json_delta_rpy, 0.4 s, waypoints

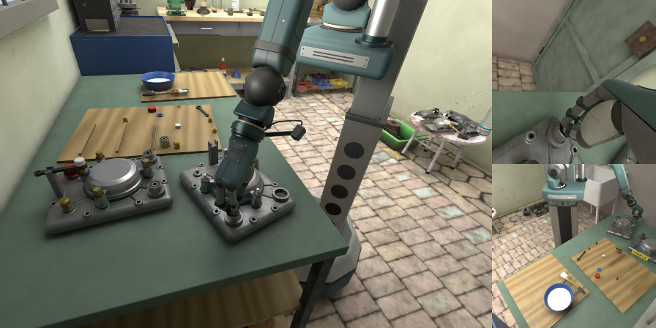R 56 626 873, 0 1 -100, 2 100 1, 0, tips 16 46 122, 24 53 125, 5 48 124. Base. Camera -133 946 1251, 38 -71 -59, -86 -50 6

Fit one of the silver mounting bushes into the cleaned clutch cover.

{"arm": {"position": {"x": -0.3, "y": -0.5, "z": -20.0}, "rotation": {"roll": -0.6, "pitch": 0.0, "yaw": 0.0}, "thumb": {"thumb_x": 4.0, "thumb_y": 32.0, "thumb_z": -18.0}, "index": {"index_x": -4.0, "index_y": -17.0, "index_z": -8.0}, "middle": {"middle_x": -1.0, "middle_y": -14.0, "middle_z": -9.0}}, "base": {"forward": -0.1, "left": 0.0, "turn_left": 0.0}}
